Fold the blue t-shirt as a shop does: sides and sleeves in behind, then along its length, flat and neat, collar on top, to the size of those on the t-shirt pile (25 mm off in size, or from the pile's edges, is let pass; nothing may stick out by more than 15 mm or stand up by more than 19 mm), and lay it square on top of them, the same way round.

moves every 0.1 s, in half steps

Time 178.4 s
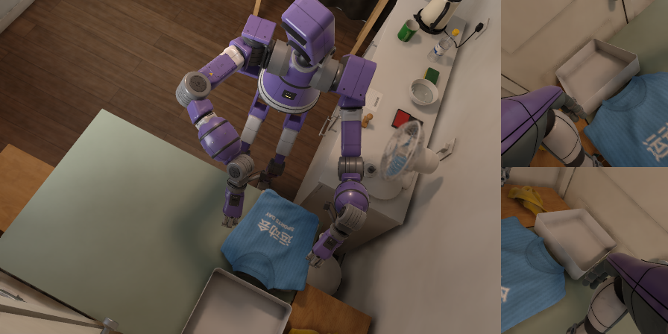C565 R548844360500599513490513401071t515506626i521591626m504593625r487594621e504776436 L621843330507599510554487583073t515495626i521408626m504406625r487405622e655828401

R553540534496512501500t500495499i500501499m500497500r500496500e513500489 L517540546495496503500i500499499m500504500r500504500
R556542537496514501500i500501500m500499500 L518544550497494503500t500502499i500501499
R556546539496514501500t500511500i500495501m500497500r500496500 L518544550497494503500t500499499i500502499m500505500r500504500
R556544537494514500500t500502500i500496500m500496500r500497500 L518544550495494503500t500497500i500504500m500503500
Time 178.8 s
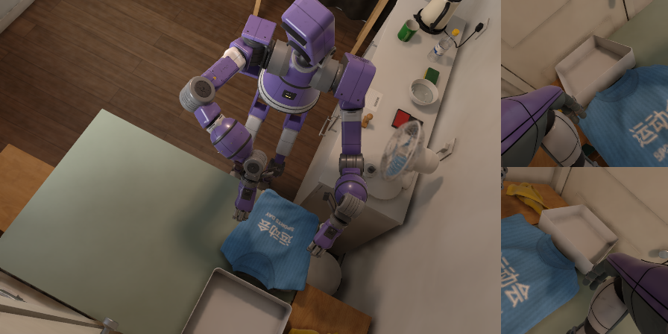C565 R560853368501600509480509402068t515507625i521591626m504591625r487590621e508777433 L625852340504600507551492586074t515499625i521409625m504411625r487410622e661841411

R558546540494514500500t500502500i500498500m500495500r500495500 L517546552495496503500t500497500i500505500m500504500r500504500
R558546540494514500500t500499499i500499499m500496500 L517546552495496503500t500496500m500503500r500503500e519546561
R558544538496514501500t500502500i500498500m500495500r500496500 L518546550497494503500i500505500m500504500r500505500
R554542537496512501500t500503500 L516544550497494503500t500496500m500503500
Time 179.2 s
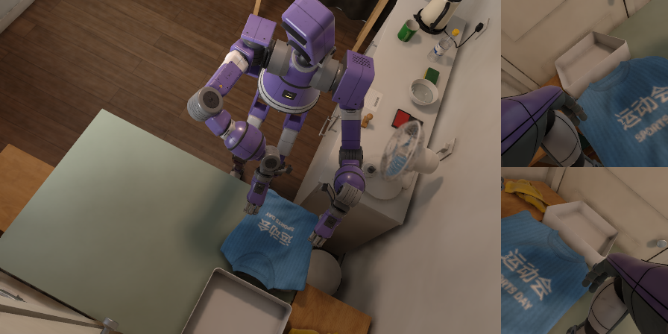C565 R572862376501600505470505405063t515508625i521588626m504585625r488586621e514782428 L628862351502600503547496588065t515495625i521415625m504415625r487414622e666851424

R553542536496512501500t500504500i500496500m500496500r500496500 L517542548496496501500t500496500i500504500m500504500r500504500
R551540534496512501500 L515540545496496501500t500496500
R547538533496512501500t500503500m500497500r500496500 L514538543497496503500t500496500i500503500m500504500r500503500
R544534530496510501500t500502500i500496500r500498500 L513534538497496503500t500496500
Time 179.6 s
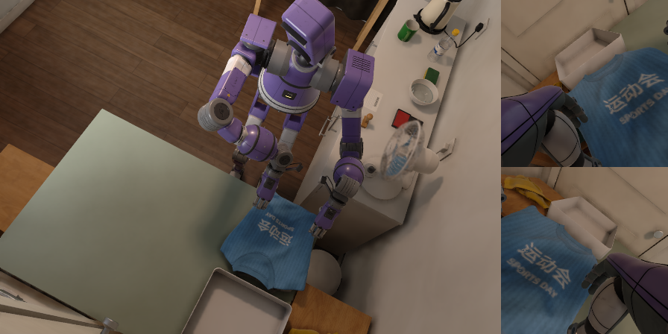C565 R582870383500600501462501407056t515512625i521584626m504582625r488582621e523789423 L631870360500600500545500589057t515490625i521418625m504419626r487418622e671857438

R541530527496508501500t500503500i500498500r500498500 L511532536498496501500t500496500i500503500m500503500r500503500
R533526523496508501500t501515498i500492499m500496499 L510528532498496501500t500496500
R526524519498506501500t500502500i500497500m500499500r500499500 L509522523t501492499i500505499m500503499
R516522510t500510498i500493499m500496499 L505522514t500499500i500501500m500500499
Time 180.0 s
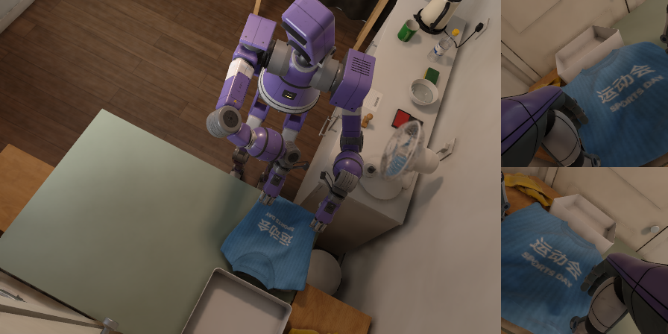C565 R589876387500600499458499409044t516520624i521578625m504579625r488580621e531795421 L633875366499600498543502590047t515484624i521422625m504422625r487420622e673860447

R505522503500502500500t499494500i500501500m500501500 L501522504500500500500m500499500
R500524500t500495500 L500526500t500502500
R500528500 L500528500t500501500i500499500
R500532500 L500532500
